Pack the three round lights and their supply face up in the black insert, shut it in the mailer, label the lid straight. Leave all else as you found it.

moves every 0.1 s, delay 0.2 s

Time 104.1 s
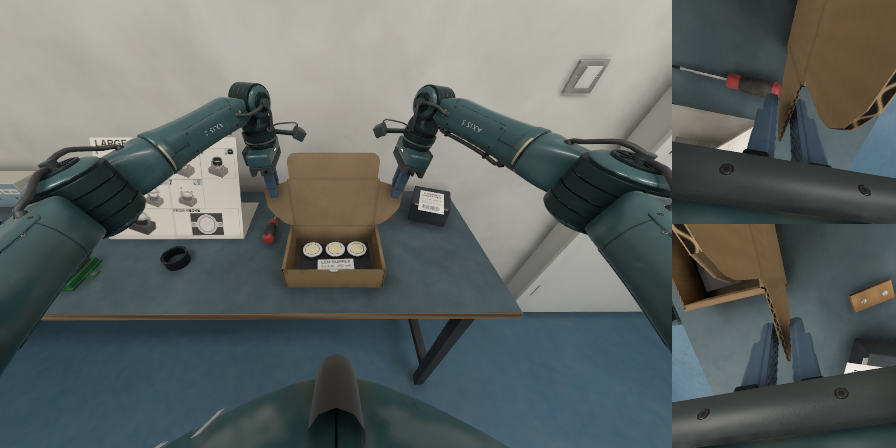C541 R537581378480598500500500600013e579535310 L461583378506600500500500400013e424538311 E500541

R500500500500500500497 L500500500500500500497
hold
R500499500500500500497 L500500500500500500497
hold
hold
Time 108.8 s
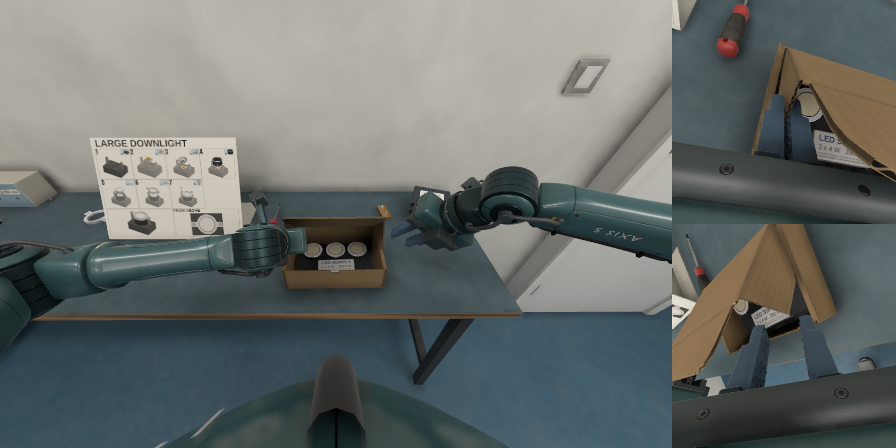C541 R534583342447576537575562478030e623541275 L471597351500567574600495505003e397559295 E500541

R493487501476501536500
R492486501476500536500
R491486502476500535500
R489487503479500532500
R487489503482500527500
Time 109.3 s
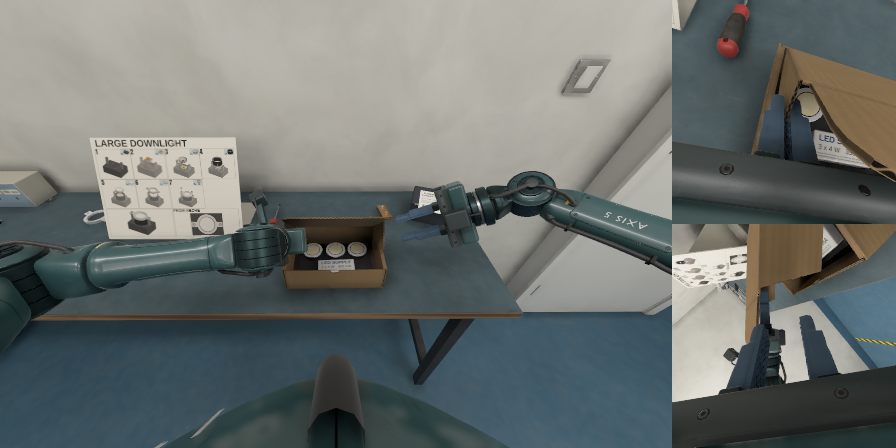C541 R532577342409539511527580446030e622552274 L471597351500567574600495505003e397559295 E500541

R481492503487500519496
R472497502494500509500
R473501501
R485501500500500500496
hold
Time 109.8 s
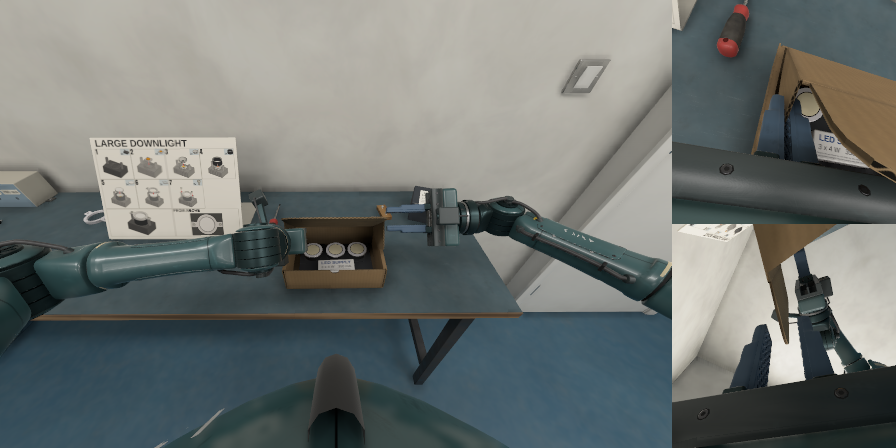C541 R522573344400507506501570428026e616562278 L471597351500567574600495505003e397559295 E500541

R500500500500500500496
L498502501
R500500500500500500496
hold
R500500500500500500496
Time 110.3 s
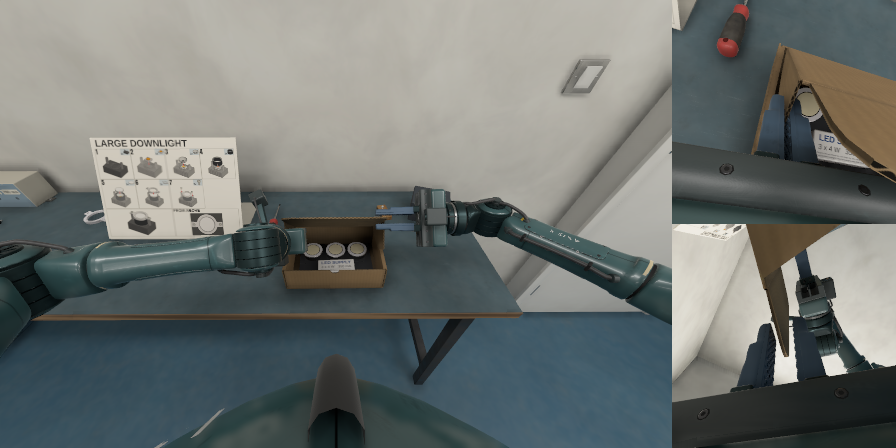C541 R520573344400507506501570428014e616562278 L471597351500567574600495505003e397559295 E500541

hold
R500500500500500500497
hold
R500501500500500500497
hold
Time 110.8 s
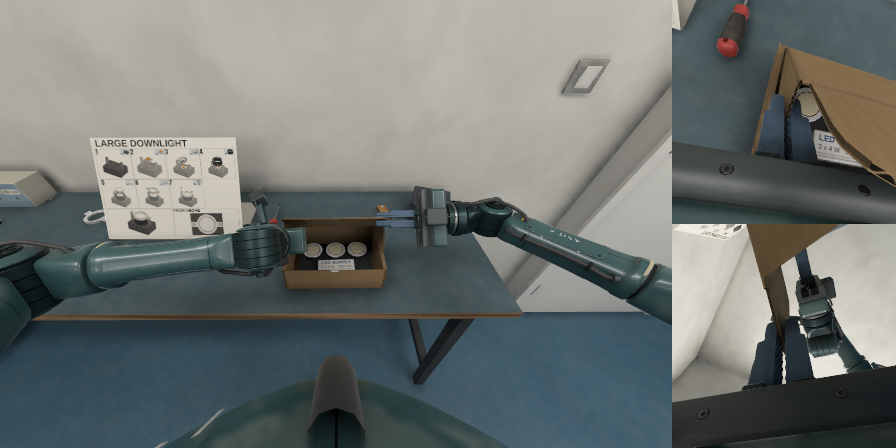C541 R520573344400507506501570428003e616562278 L471597351500567574600495505003e397559295 E500541

hold
hold
hold
R500501500499500500507 L498502501499499500513
hold
hold
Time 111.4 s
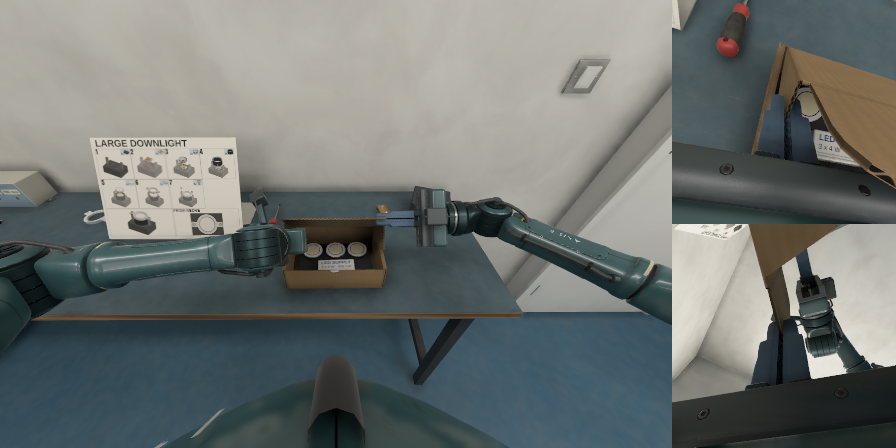C541 R520573344400507506501570429002e616562278 L471597351499568574600495505007e398559295 E500541

R500501500500500500507 L500500501
L499493493
L499480479500501500500
L492470472498502500500
L479466475495504499500
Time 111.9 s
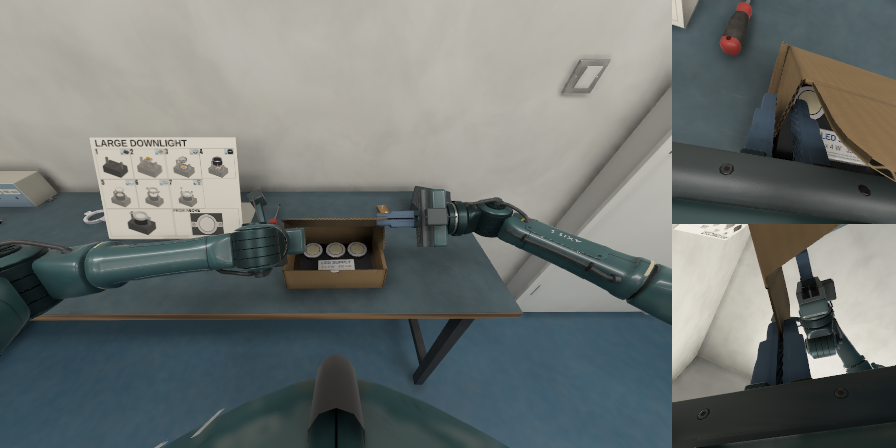C541 R520573344400507506501570429002e616562278 L471594347500568573600495505016e396558294 E500541

L477469491489508499497
L489474513484512498500
R500502499505500500500 L506479531481515497497
R500506496514500500500 L518484539480516497500
R500510494524500500500 L530494536481515497497
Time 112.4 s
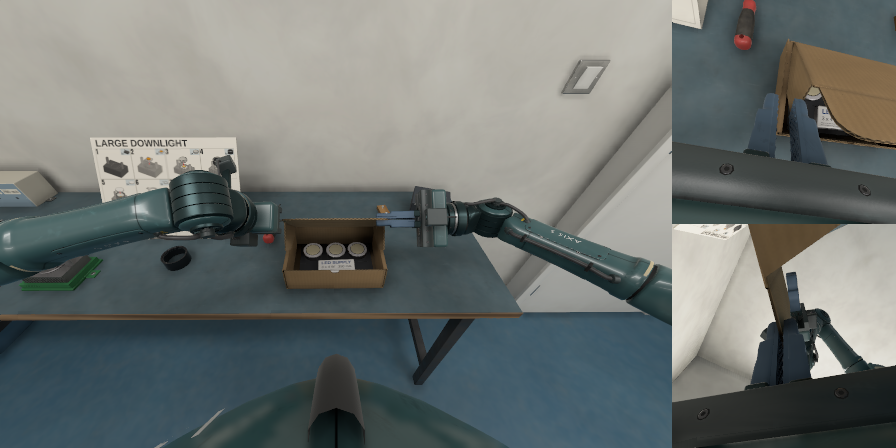C541 R520574344400507506501572430002e616562278 L465579347513582556599492490010e389547291 E500541

R500513492531500500500e501513491 L541508527485512497500
R500516493536500501500 L547519519489509498497
R500517495540500501500 L550524515490508499500
R500519497542500501507 L550524514491507499500
R500520499543501501500 L550525513491507499500
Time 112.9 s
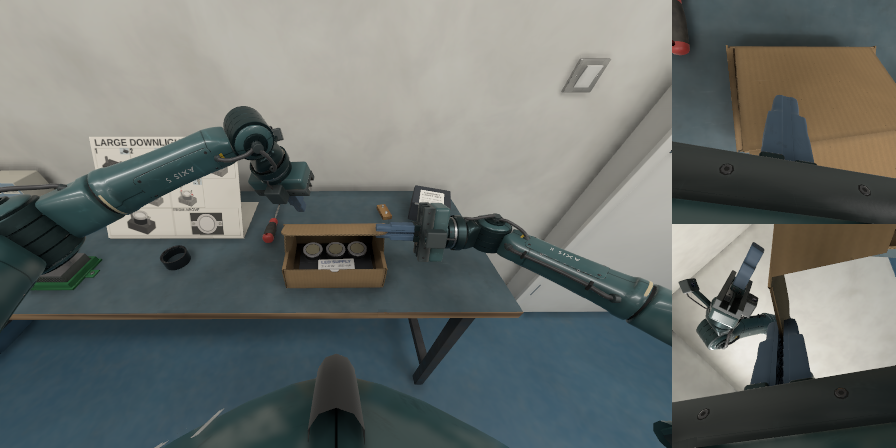C541 R520579340400502509500597477002e616569273 L486582361525592529595482473000e409547305 E500541

R500520502543501501500 L544525510492506499500
R500519504543501501500 L532523504494505499500
R500518506540501501500 L518518499
R500516508537501500500 L507511497
R500514508533501500500 L502506497500500500500
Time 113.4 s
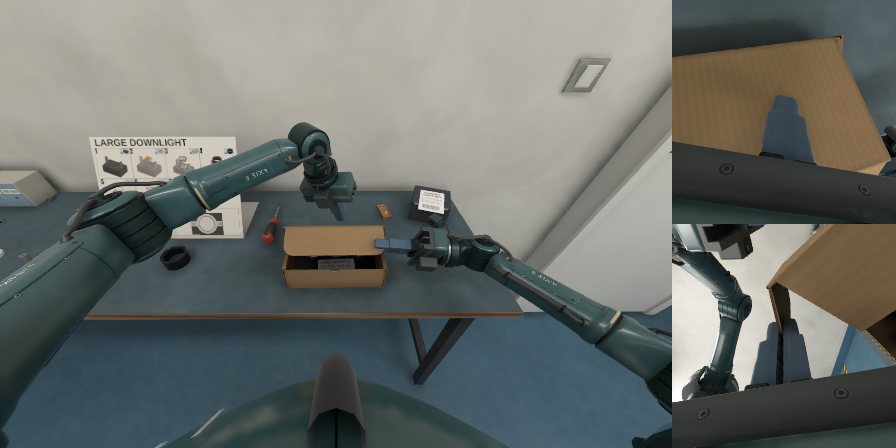C541 R520588339400494507498587549002e609582270 L505593364529594515591477467000e429550311 E500541

R500511508529501501500 L500503498
R500508507521501501511 L500502499
hold
R500502503503501500500 L499501500
hold
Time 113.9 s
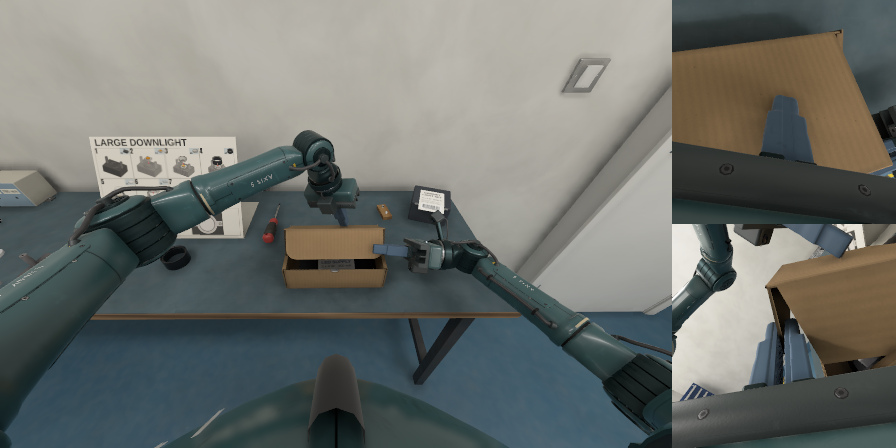C541 R520593342400491504498559581013e603587271 L505595363529594515591477467000e429551311 E500541

R509502502 L500502500
R524503501
R533503497496501498510 L501502499
R530500490491501494500 L501502498
R520496481484502490500e534473482
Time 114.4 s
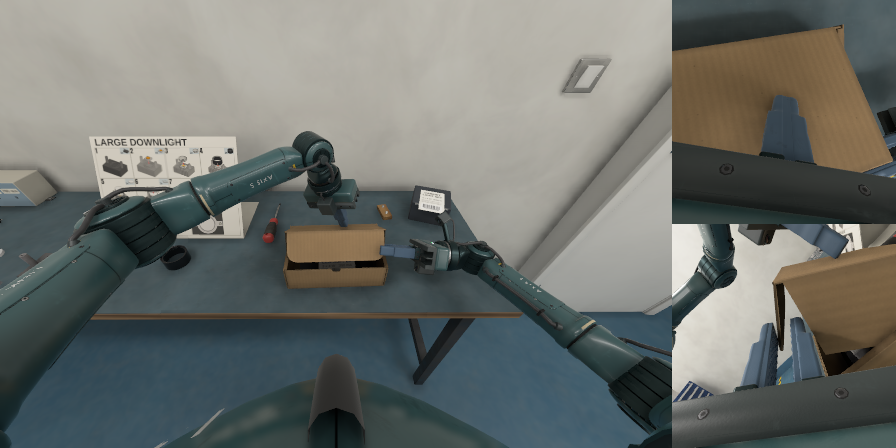C541 R527594341400492505499560580014e606586268 L505596363529594515591477467000e429552311 E500541

R510492472477502486500
R504490468473503483500
R500490467472502482500
R490493474472502482500
R474497485471502482500
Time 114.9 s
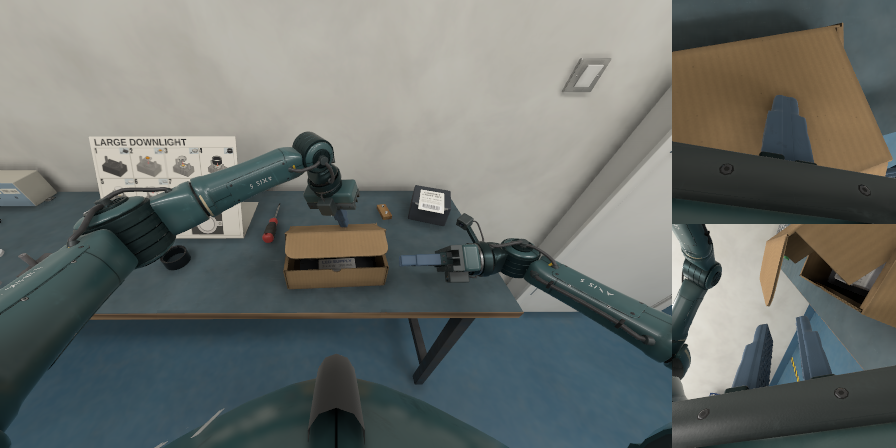C541 R533590328402520507521584551023e624567260 L505595363529594515591477467000e428552311 E500541

R459500495471503482500
R449501501472503482500
R458501503478502486500
R478501502489502493500
R495501500496501498500
